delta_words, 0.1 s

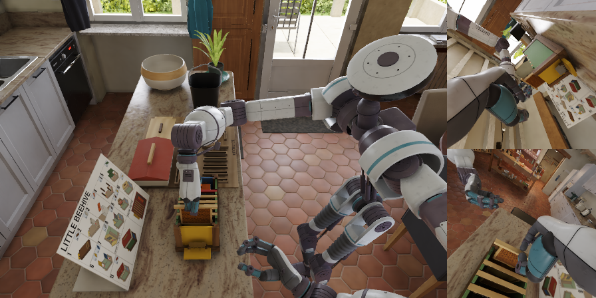R -86 809 611, 2 100 1, -3 1 -100, 0, tips 24 42 133, 27 69 136, 9 55 79. L 76 835 440, -97 -24 -1, -1 7 -100, 26, tips 21 -35 153, 29 -81 154, 6 -81 155. Base. Camera 1986, 1 66 75, 100 -2 0

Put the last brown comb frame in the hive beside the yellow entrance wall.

R down 31 tipaway 0 open 1t501506497i501495497m500500500 L right 0 open 1t500501501i500501500m500500500 B500500500
